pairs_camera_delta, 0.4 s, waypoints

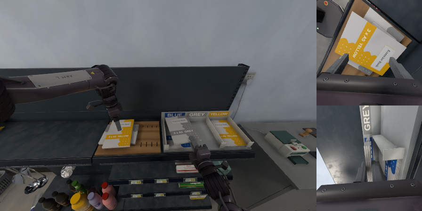R 172 179 550, -16 -52 84, 1 85 53, 11. L -235 95 597, 0 81 58, -51 -50 70, 100. Base. Camera 1595, 0 -82 -58

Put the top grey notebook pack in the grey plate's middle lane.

R: position x=+127 y=-7 z=+11 rotation rx=-0.5 ry=+5.7 rz=+4.0 grip=-11 | L: position x=+0 y=+0 z=+0 rotation rx=+0.0 ry=+0.1 rz=+0.0 | base forward=+0 left=+0 turn_left=+0.0
